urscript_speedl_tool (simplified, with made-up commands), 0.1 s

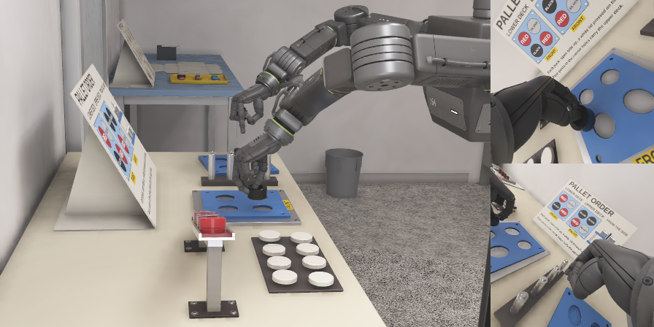R 6 350 1587, -13 96 -25, -89 -22 -40, 0, tips 18 37 67, 14 40 105, 5 37 62, -8 34 56, -19 32 50. L 21 414 1328, 0 100 -3, 99 1 12, 2, tips 13 -30 104, 19 -46 105, 6 -45 105, -8 -35 47, -18 -35 43. Camera 476, 1 26 96, 100 -3 0

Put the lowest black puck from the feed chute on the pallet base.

right: speedl(in_tool([0.000, 0.000, 0.000, 0.00, 0.00, 0.00]), a=5)
right: rq_move(255)
right: set_thumb([0.000, 0.000, 0.000])
right: set_index([0.000, 0.000, 0.000])
right: set_middle([0.000, 0.000, 0.000])
right: set_ring([0.000, 0.000, 0.000])
right: set_little([0.000, 0.000, 0.000])
left: speedl(in_tool([0.014, 0.016, 0.014, 0.00, 0.00, 0.00]), a=5)
left: rq_move(255)
left: set_thumb([0.000, 0.000, 0.000])
left: set_index([0.000, 0.000, 0.000])
left: set_middle([0.000, 0.000, 0.000])
left: set_ring([0.000, 0.000, 0.000])
left: set_little([0.000, 0.000, 0.000])
